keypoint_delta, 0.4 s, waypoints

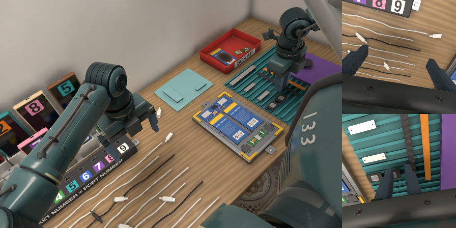R 242 613 589, 0 100 0, 76 0 64, 22. L -174 526 369, 0 100 0, 77 0 64, 110. Base. Camera 655, -12 76 64, 99 16 0

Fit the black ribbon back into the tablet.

R515510522 B500500500
